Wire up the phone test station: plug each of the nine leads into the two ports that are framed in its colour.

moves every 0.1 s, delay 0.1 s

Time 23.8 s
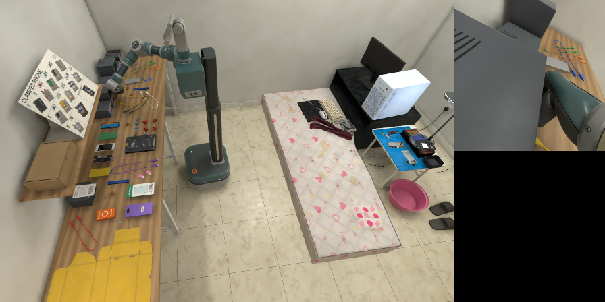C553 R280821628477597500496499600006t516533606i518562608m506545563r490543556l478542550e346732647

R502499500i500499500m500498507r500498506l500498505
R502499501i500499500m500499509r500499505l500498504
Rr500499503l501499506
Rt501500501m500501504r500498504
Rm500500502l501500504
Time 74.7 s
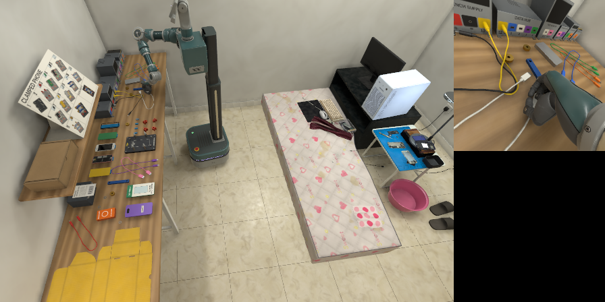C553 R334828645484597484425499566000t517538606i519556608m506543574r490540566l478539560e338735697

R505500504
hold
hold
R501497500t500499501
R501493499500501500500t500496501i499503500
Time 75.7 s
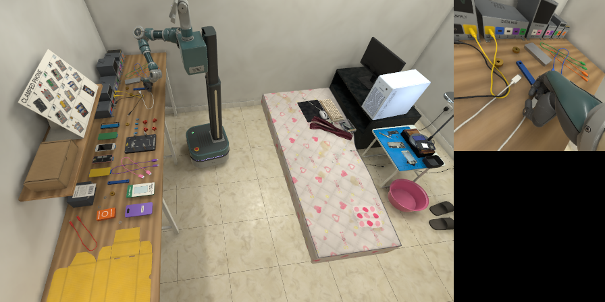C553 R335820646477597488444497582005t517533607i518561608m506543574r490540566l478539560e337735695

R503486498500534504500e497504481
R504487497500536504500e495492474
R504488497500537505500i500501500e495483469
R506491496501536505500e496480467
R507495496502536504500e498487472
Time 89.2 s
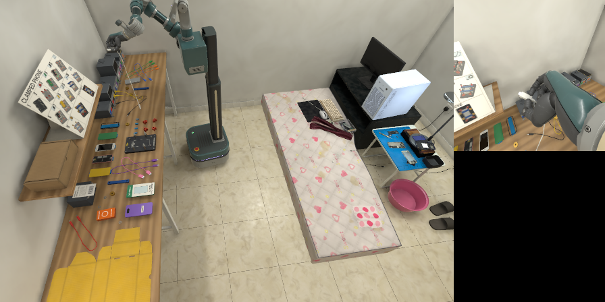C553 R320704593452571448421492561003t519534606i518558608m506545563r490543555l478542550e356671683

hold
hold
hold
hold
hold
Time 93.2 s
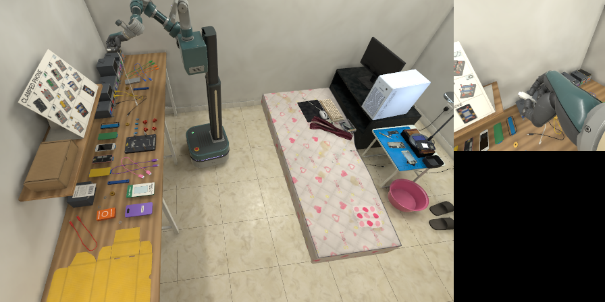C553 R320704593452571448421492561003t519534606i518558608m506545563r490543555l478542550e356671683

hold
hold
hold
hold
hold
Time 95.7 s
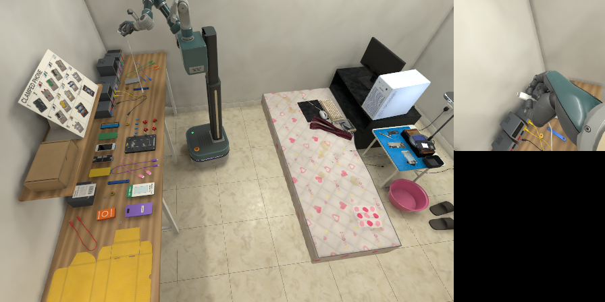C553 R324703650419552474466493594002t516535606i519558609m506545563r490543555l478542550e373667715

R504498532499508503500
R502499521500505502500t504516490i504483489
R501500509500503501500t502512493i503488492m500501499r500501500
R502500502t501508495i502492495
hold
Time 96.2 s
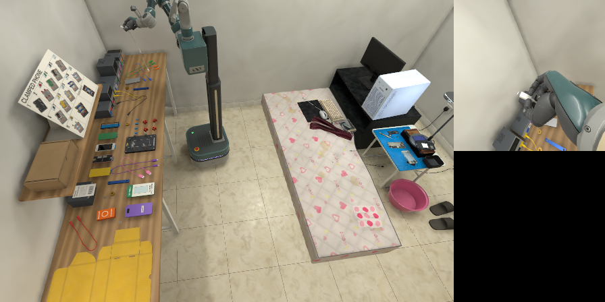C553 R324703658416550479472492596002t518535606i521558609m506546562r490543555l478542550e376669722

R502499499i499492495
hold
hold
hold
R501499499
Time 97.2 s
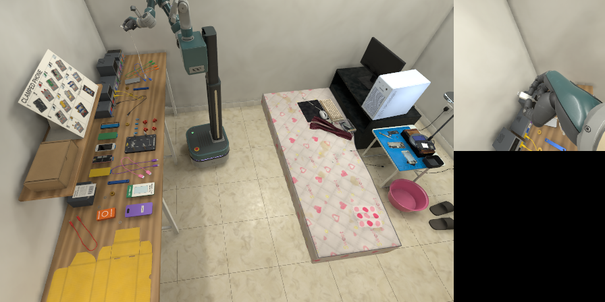C553 R324703658416550479472492596003t518535605i520558609m506546562r490544555l478542550e376669722

B492522500
B486538500
B483549500
B481555500
B482553500
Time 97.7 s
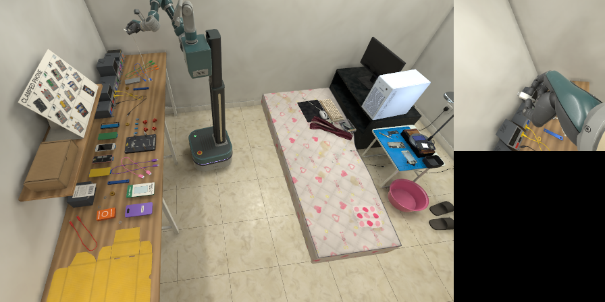C553 R336702641416550479472492596003t518535605i520558609m506546562r490544555l478542550e388668704

B484544499
Rt502508496m500499501 B489530499
B495514500
hold
hold
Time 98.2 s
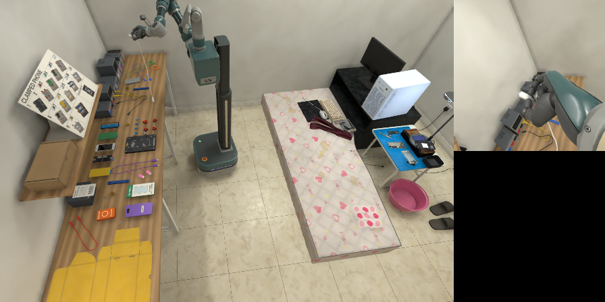C553 R345702629416550479472492596002t519535606i520558609m506545563r490544555l478542550e396670694

hold
hold
hold
hold
hold
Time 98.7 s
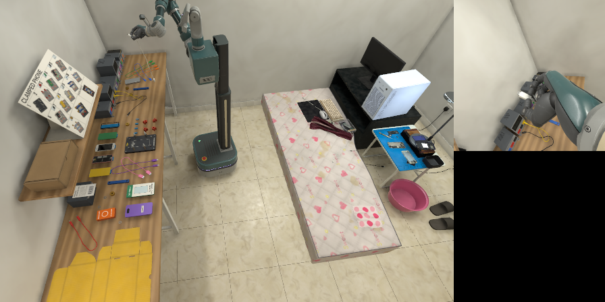C553 R344702629416550479472492596002t519535606i520558609m506545563r490544555l478542550e396669694

hold
hold
hold
hold
R501503499
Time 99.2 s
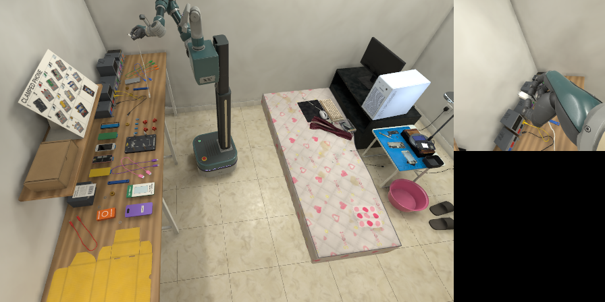C553 R344703630416550479472492596002t519534606i520558609m506545563r490544555l478542550e396669694

R500508500
R498515502
R497520504
R494525507
R491527509
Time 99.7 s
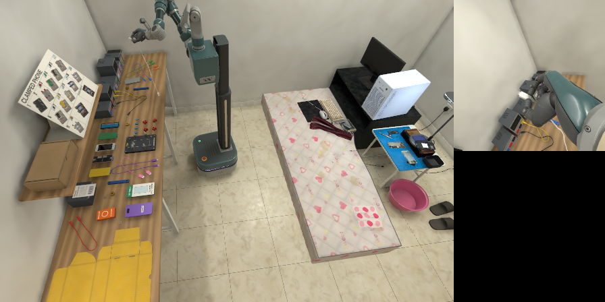C553 R342711632416550479472492596002t519534606i520558609m506545563r490544555l478542550e393673695

R488528513501500499500
R485527517501500497500t502508496i501491494e497520517
R481525522502501496500e501522521
R478524525502502496500e501525523
R475525528502502496500i500491495e503528524
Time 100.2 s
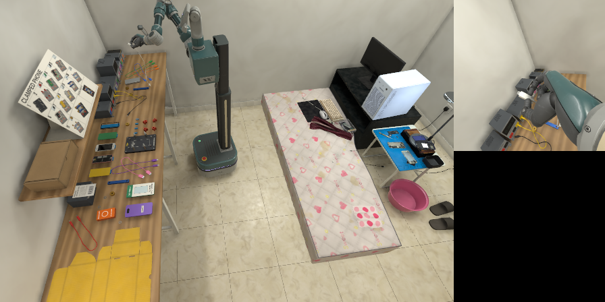C553 R333725642418555481472492596002t520534606i520558608m506545563r490544555l478542550e391683703

R474526529501502495500e503533526
R474529530501502495500t501510495i501490494e501544527
R474531531502502495500t501513494i503488493e501547525
R473533532502502494500t500511495i502490494e504544522
R473534532502502494500t500512493i500487492e506538518
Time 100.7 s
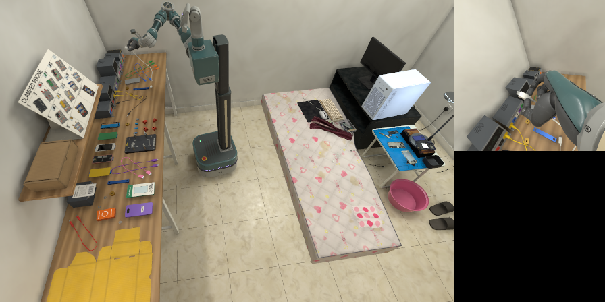C553 R319741658424563485475492596002t520534606i524557609m506545563r490544555l478542550e392703714

R474535532502502494500t502514491i498485489e507533515
R474536532502502495500t503516490i500484488e506529511
R474537532501503495500t502518489i499482487
R474539530501503494500t503519488
R475540528502502494500i504483488e497513500
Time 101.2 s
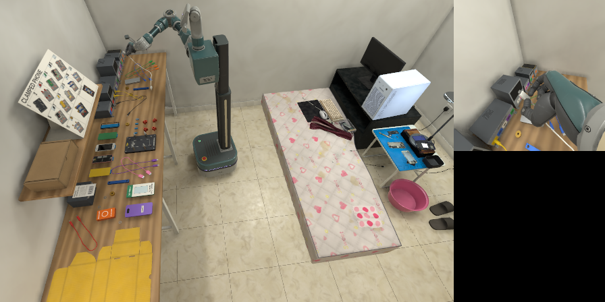C553 R305761675431571490478492597002t521534606i519557608m506545563r490544555l478542550e393715719

R476541527502502494500t501519488e494513498
R477542527501503494500
R476542526501503494500
R477543524501502493500
R478543521502502493500
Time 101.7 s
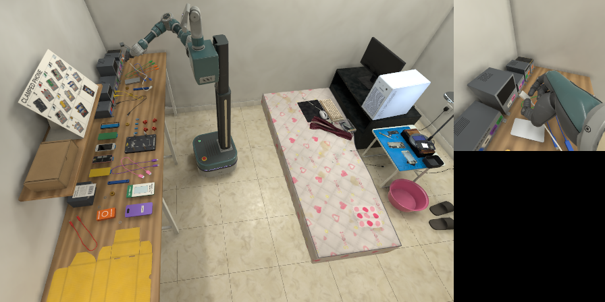C553 R293784690440580495481492598002t521534606i518557608m506545563r490544555l478542550e388720715

R480543515502503493500
R483545509501503492500
R486546502501503491500
R488546498502504491500
R490542496502503492500
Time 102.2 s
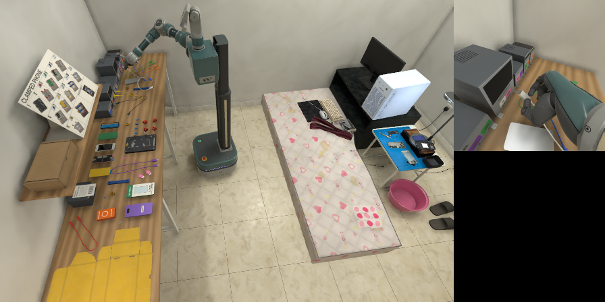C553 R284810695453588501485491599002t521534606i518557608m506545563r490544555l478542550e375726703

R493536496501503493500
R496525497501502495500
R498516498501501497500
R500507499t500515491i503486491
Rt499511494i502490494m500501499r500500499
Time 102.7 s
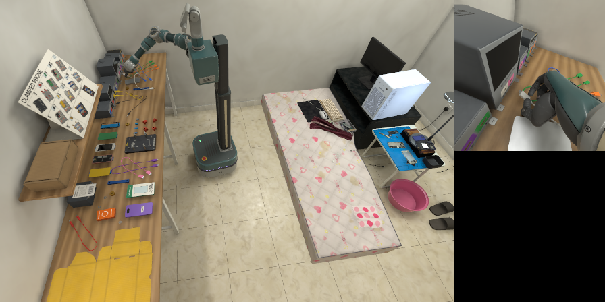C553 R282820694459591503487491599002t521534606i518557608m506545563r490544555l478542550e368733695

Rt499509495i502492495
hold
Rr500500501
hold
R501498500
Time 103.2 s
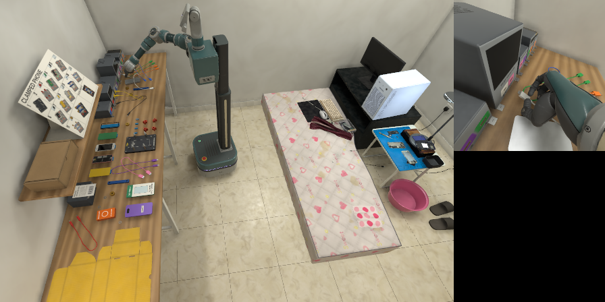C553 R282820694459591503487491599003t520534606i519557609m506546562r490543556l478542550e368733695

hold
hold
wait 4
R505498500
R510496501
R519493503
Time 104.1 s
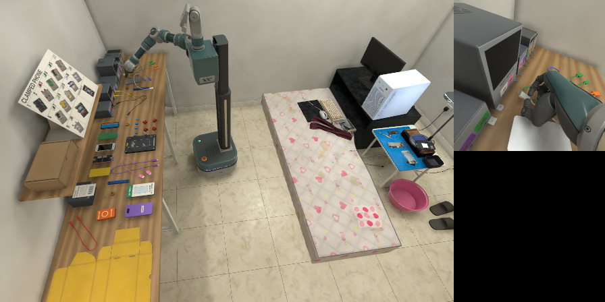C553 R283820695459591503487491599003t520534606i519557609m506546562r490543556l478542550e369732696

R527490505
R539489509
R548489512
R556492515500500499500t499511494i501490494m500499501e539498539
R558494517t499513493i502488493e544503538
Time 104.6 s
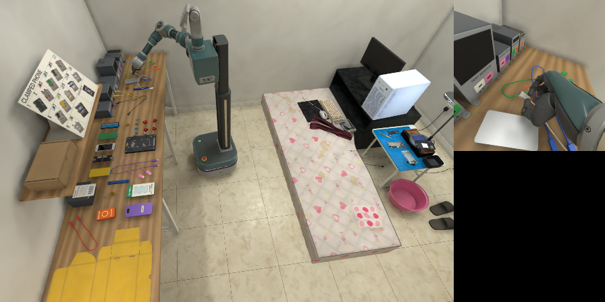C553 R303815699459591503487491599003t520534606i519557609m506546562r490543556l478542550e383728712

R559499518t499515491i502486491
R558504517t500516490i502484490
R555512515t502518489i498483487
R548518513t504516490i501483488
R535522509500501500500t502510496i502490495
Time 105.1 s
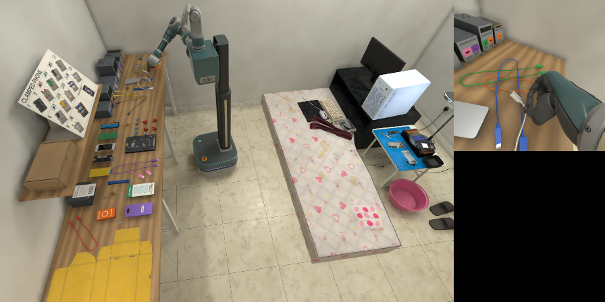C553 R332819707460591503487491599000t518540603i520551605m506545563r490543556l478542550e404730725

R522522505t502511494i502488493
R510516501t500499503i500500502m500499512r500497510l501497509
R503507500t500501503
Rt500502502
Rt500502501
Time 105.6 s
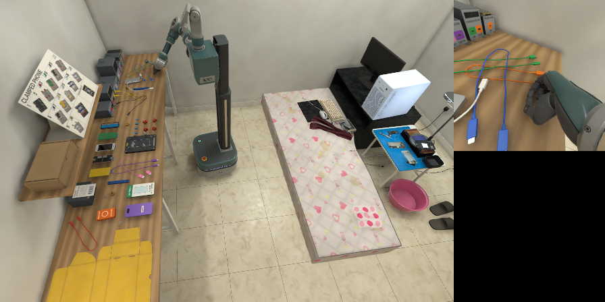C553 R337825709460591503488491599000t517540606i519552608m507543574r490540565l479539559e404731726

Rt500501499i500496498m500500498r500500499l500500499
Rm500500497r500500497l500500497
Rm500500497
Rm500500497r500500497l501501498
Rt501502499m500500497r500501498l501501498
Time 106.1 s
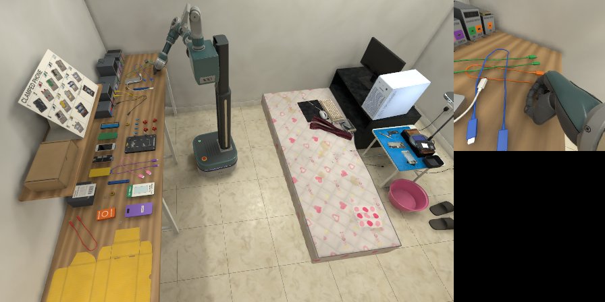C553 R337825709460591503488491599000t517540606i519551608m507544571r490540563l479540556e404731726

hold
Rr500501499l500500499
hold
Rm500500499
Rt500501499i500498499
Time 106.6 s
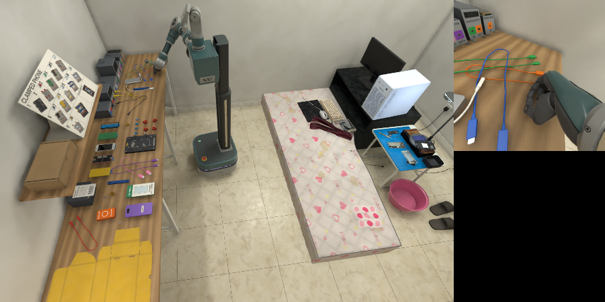C553 R337825709460591503488491599000t517540606i519551608m507544568r490541561l479540555e404731726

hold
hold
R501497499i501498499
R501493499
R501483499
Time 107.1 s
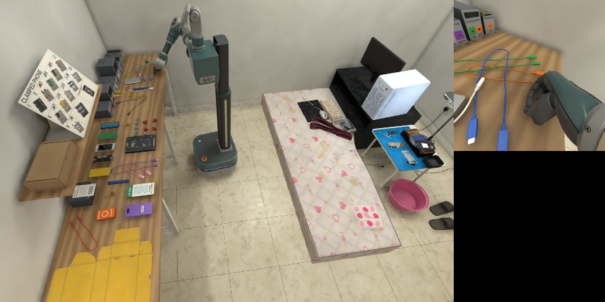C553 R337824709460591503488491599000t517540606i520551608m507544568r490541561l479540555e405731726

R501473500
R501466500
R501463500
R501467499
R501475499
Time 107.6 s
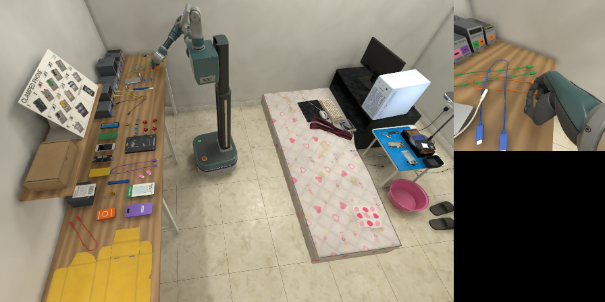C553 R337808709460592503488492599000t517540606i520551608m507544568r490541561l479540555e415729729

R501486499
hold
hold
hold
hold
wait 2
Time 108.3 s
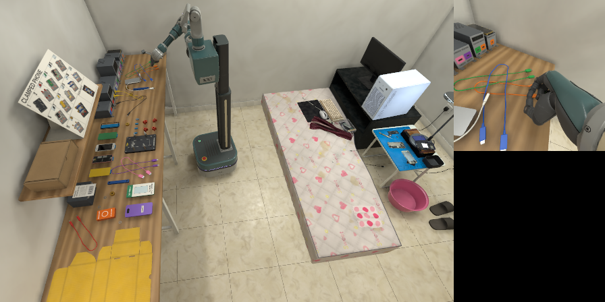C553 R337805709460592503488492599000t517540606i520551608m507544568r490541561l479540555e416729730

hold
B500499500
B503493500
B506483500
B510472500
B513464501
B515459501
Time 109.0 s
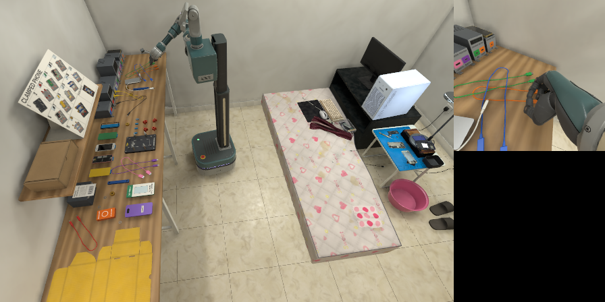C553 R331805717460591503488491599000t517540606i520551608m507544568r490541561l479540555e410729738

B516457501
B515459500
B513464500
B510471500
B507481501
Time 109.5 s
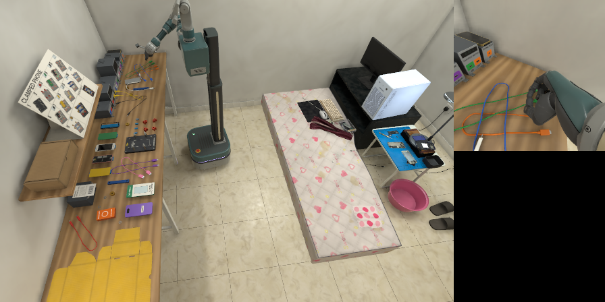C553 R318805735460592503488492599000t517540606i520551608m507544568r490541561l479540555e398729755

B503491500
hold
hold
hold
hold
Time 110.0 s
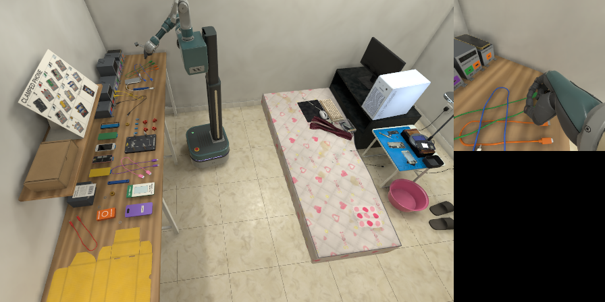C553 R318805735460591503488491599000t517540606i520551608m507544568r490541561l479540555e397729757

R500501500
hold
hold
Rt501502500
hold
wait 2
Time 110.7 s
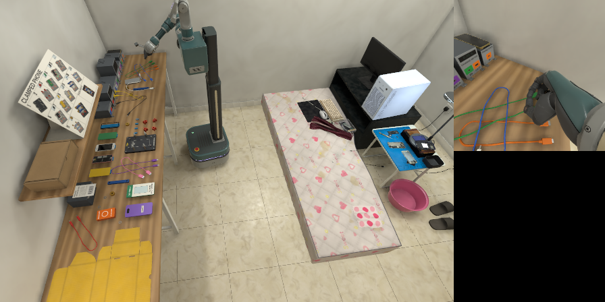C553 R317805736460592503488492599000t517540606i520551608m507544568r490541561l479540555e396729757

hold
Rt500501499
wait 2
R500500496500504500500i500499499m500500501
R499502491500508500500t501500500i500502499m500500503r500500502l500500502
R497504484500514500500t500494501i499509500m499500505r500498503l500500503
R495506478500520500500t500489502i499513500m499500505r500499505
R493507472500527500500i498511500r500499503
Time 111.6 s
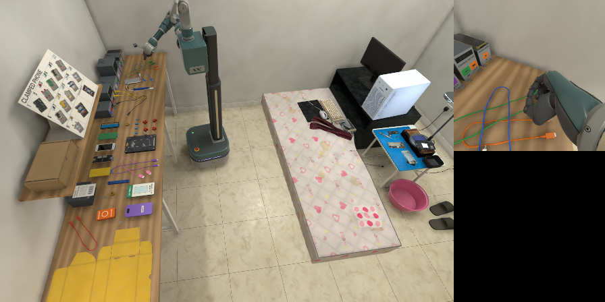C553 R317806732460591508502492600000t518537606i519556608m506544572r490540563l478540557e384729753

R492507469500531500500t500495500l500500501
R492507467501532500500
R492506466501532500500t500500499
R492506466500532500500l500499501e459509459
R493506466499532500500e462506456
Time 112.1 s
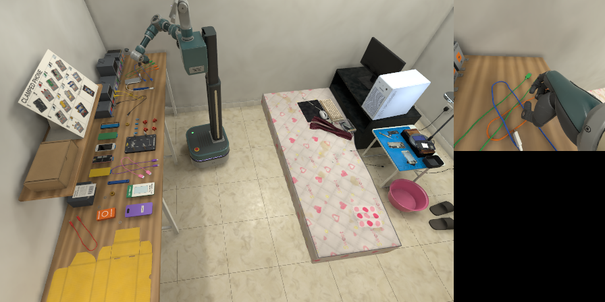C553 R312810717470591529553491584010t517530607i518565608m506544574r490540566l478540558e357734733

R493508467500532500500e466501455
R493510468500532500500e471504456
R492512472500528500500e479509462
R494512477500522500500e484509467
R497509483500515500500e489506475
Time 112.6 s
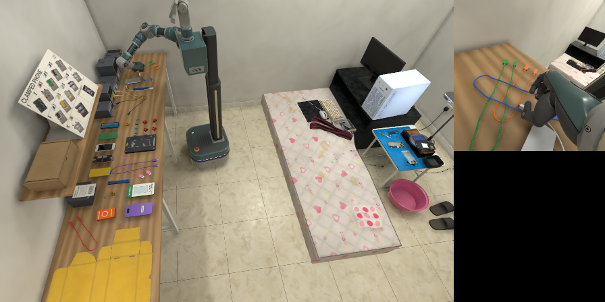C553 R308815702488590541588491546010t517530606i518565608m506544574r490540566l478539559e344736712

R498506488500509501500e493503483
R500503494e497501492
R501501498500501500500
hold
hold
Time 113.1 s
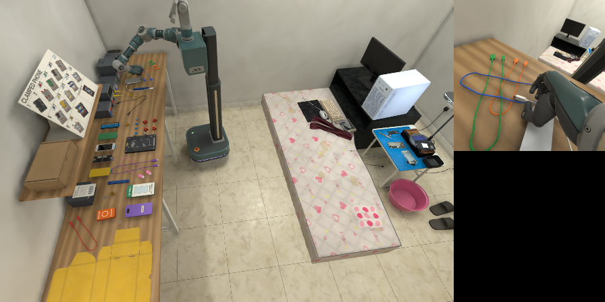C553 R307818698493590543593491535010t517530606i518565608m506544574r490540566l478539559e342737708

R501499499
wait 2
R502495497
R503490494500500501500
R505484488499498501500
R507480483499495500500e499487500
R508479479499489500500t500503499i500498499l501500500e496484495
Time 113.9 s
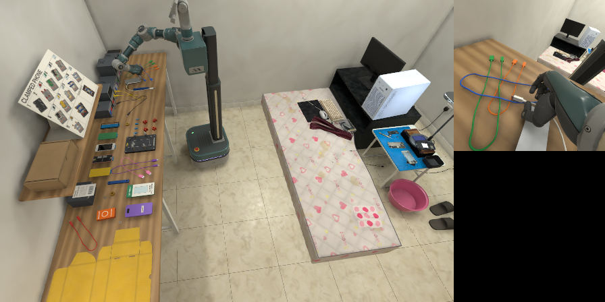C553 R308814695491590542593492537010t517530606i518565608m506544574r490540566l478539559e342733709

R507481476499483500500t500501500i500498500e497485495
R506486474499475499500t500503499i500497499
R505491474499470499500t500500501i500499501
R505494475499467498500t500502499i500497499
R505494475498467498500t500499501i500500501
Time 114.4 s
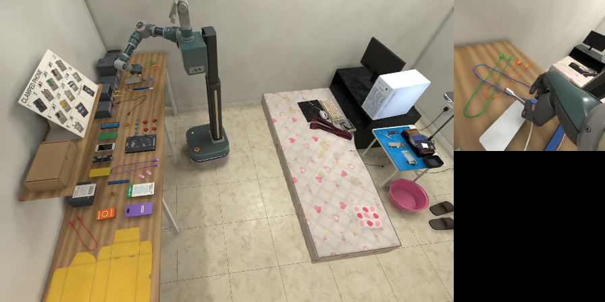C553 R310806681476592532567492574007t517532606i518563608m506544574r490540566l479539559e340727706

R505494475498467498500
R504494475498467499500
R503494477499470499500
R503495481499474499500
R502497486499481500500
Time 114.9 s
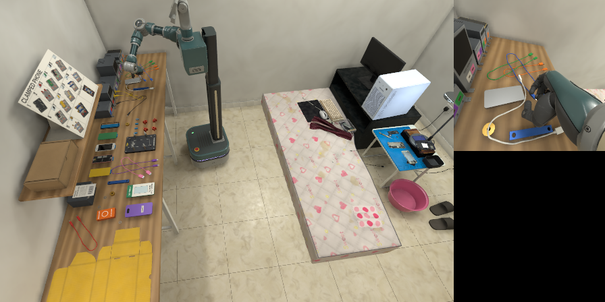C553 R310804670467593515523493597008t518531607i518563608m506544574r490540566l479539559e340722704

R502498491499488500500
R501499495500494500500
R501499498500498500500
hold
hold
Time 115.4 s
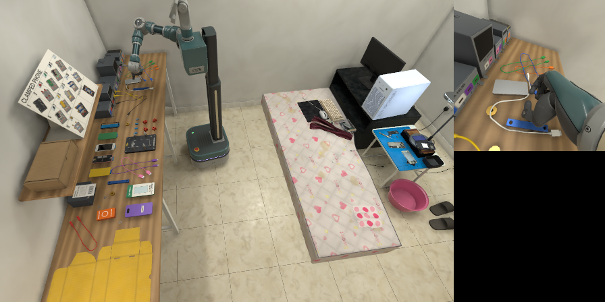C553 R310804666466594508507494600008t518531607i518563608m506544574r490540566l479539559e340721704

B500501500
B501509500
B503523500
B506539500
B508552501
B508558501
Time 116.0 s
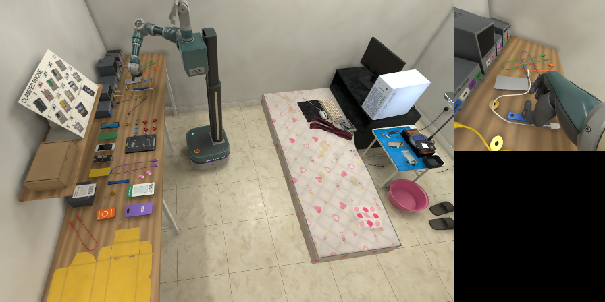C553 R312803656466594508507494600008t518531607i518563608m506544574r490540566l479539559e341721690

B508557501
B507549500
B506536500
B503520500
hold
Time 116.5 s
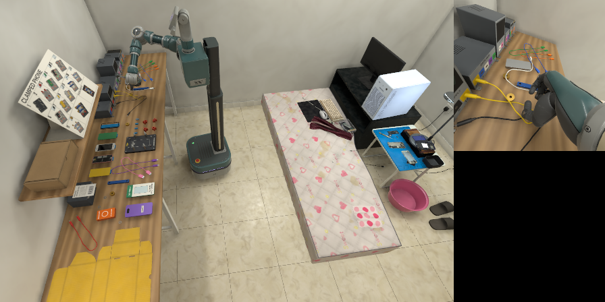C553 R315803630466593509507493600008t517531607i518563608m506544574r490540566l479539559e344721668

hold
hold
hold
hold
hold
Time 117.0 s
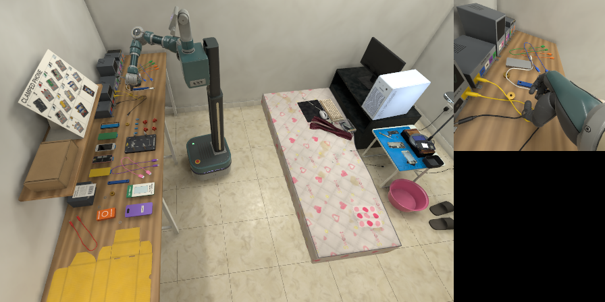C553 R315804630466594508507494600008t518531607i518563608m506544574r490540566l479539559e344721669

hold
hold
hold
hold
R496503496500498500500
R489507491500495500500
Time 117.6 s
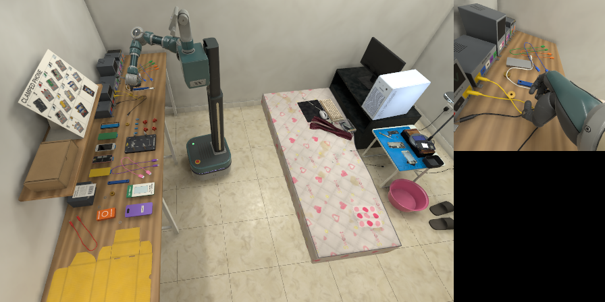C553 R315804630466594508507494600008t517531607i518563608m506544574r490540566l479539559e344722668

R479514484501490500500
R471520479501486500500
R467524476500485500500
R468523476499485500500
R476518482500488500500
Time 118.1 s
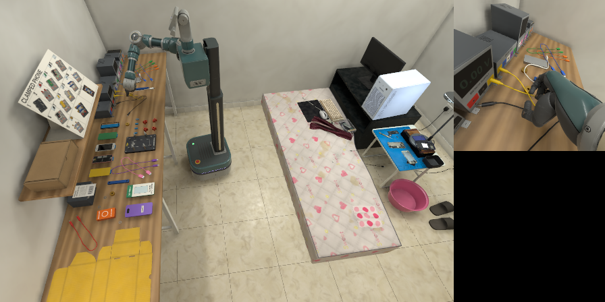C553 R300814620466594501484493599008t518531607i518563608m506544574r490540566l479539559e341727658

R485512488500492500500
R493506494
hold
hold
hold
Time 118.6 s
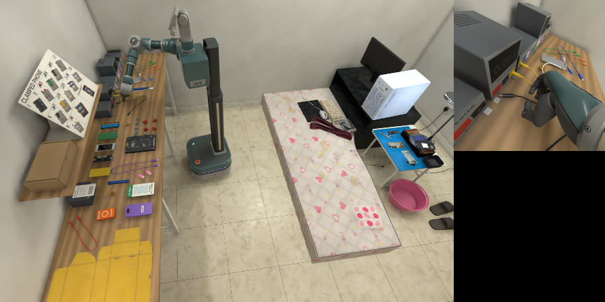C553 R295818617466594499477493597008t518531607i518563608m506544574r490540566l479539559e341729655

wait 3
R498503501500498501500t500501500i500498500
R494506502500495502500i500499499
R490511504501493503500t500503498i500497498
R487514504501492504500t500501500i500499500
R490517504t500503499i500497499
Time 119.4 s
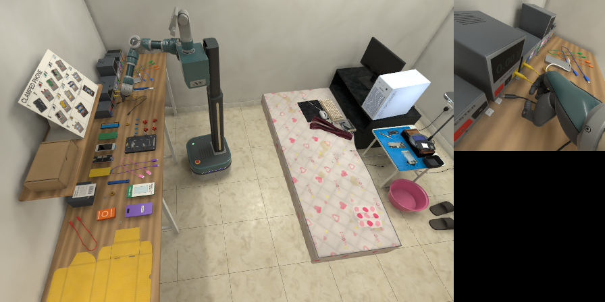C553 R292821618463593497471492595005t518533606i518561607m506544574r490540566l479539559e341731656

R494516503500497502500t501505498i501494498m500500497r500500498l500500498
R498513501t500499500i500500501m500500501r500500501l500500501e502515503
R499509500t500498501i500502501m500500501r500500501l500500501e502515503
R500507500
R501505500
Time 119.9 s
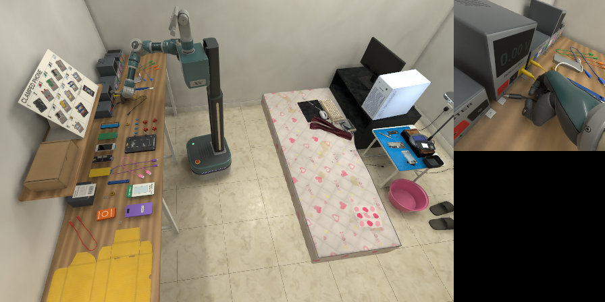C553 R289828619461592495467491594004t518533606i518561608m506543574r490540566l479539560e341737656

Ri499501500
hold
Rt499498501
hold
Rt499501501i500498500
Rt499503501i500495500
Ri501495500
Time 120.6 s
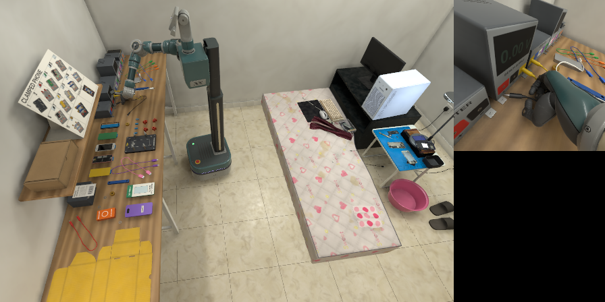C553 R289828619461592495467491594002t518535605i518560608m506543574r490540566l479539560e341737656

R501503501i501495500
Rt500502501i501495500
Rt499501501i500495500
Rt499496501i500495499
Ri500495499
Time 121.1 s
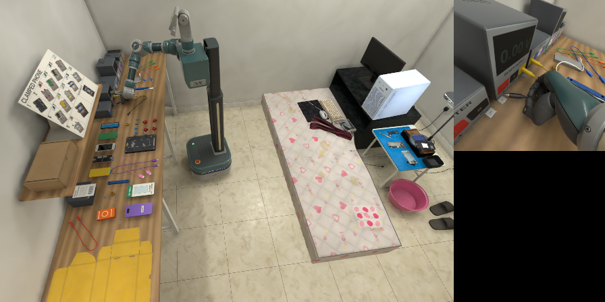C553 R289828619461592495467491594000t518537605i519553608m506543574r490540566l479539560e341737656

Ri501495499
Ri501495499
Rt499499501i500499499
Rt500503500i501496497m500500498r500501498l500500498
Rt500507499i501494496m500500497r500500497
